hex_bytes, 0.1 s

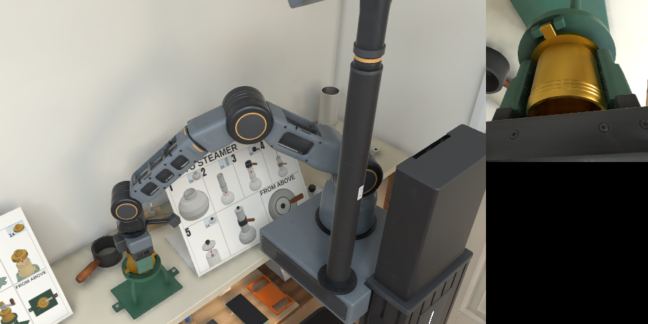R -279 918 834, 1 100 0, 51 -1 -86, 57. Base. Camera 1040, -1 60 80, 100 2 0

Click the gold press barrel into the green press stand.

8007FA80C7FF806831809800800800
